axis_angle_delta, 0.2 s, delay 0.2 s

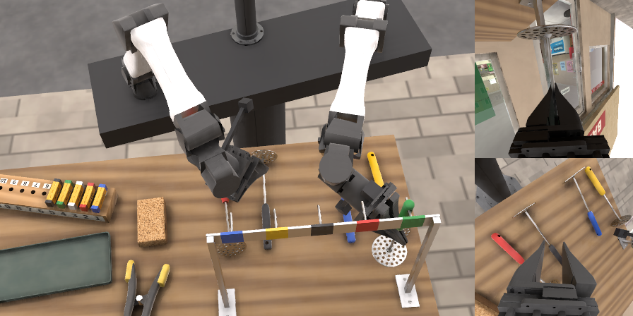R 419 -98 133, -1 47 -88, 78 55 28, 32. L 682 108 165, 82 53 -22, -53 85 6, 3. Camera 1116 -246 1228, -55 8 -83, 26 96 -8

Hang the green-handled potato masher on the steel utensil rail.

right position: 0.0 0.0 0.0
left position: 1.2 -0.1 -0.1; rotation: -0.03 -0.84 0.54 1.6; gripper: 1.6
